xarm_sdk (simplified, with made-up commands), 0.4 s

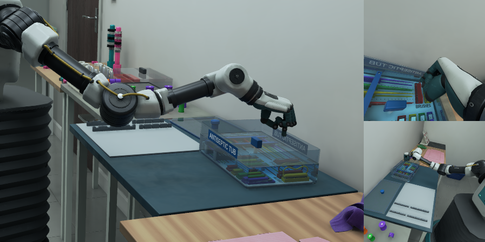R 579 -673 114, 29 -14 -95, 70 -65 31, 0, tips 21 44 81, 17 48 124, 6 44 74, -10 40 66, -22 39 60. Base. Camera -740 -1698 542, 65 72 -24, 75 -66 6
arm.set_servo_cartesian([579.3, -673.3, 113.8, 161.9, -5.0, 48.8])
arm.set_gripper_position(0)
arm.move_thumb(20.8, 44.2, 80.6)
arm.move_index(17.2, 47.6, 124.5)
arm.move_middle(6.0, 43.7, 74.4)
arm.move_ring(-10.0, 40.0, 66.2)
arm.move_little(-22.4, 38.6, 59.9)
base.move(0.0, 0.0, 0.0)

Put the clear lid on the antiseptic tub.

arm.set_servo_cartesian([557.4, -664.6, 57.2, 162.1, -5.0, 54.5])
arm.move_thumb(21.5, 43.9, 80.5)
arm.move_index(17.2, 48.1, 124.8)
arm.move_middle(5.9, 43.7, 74.9)
arm.move_ring(-10.0, 40.0, 66.1)
arm.move_little(-22.4, 38.5, 59.7)
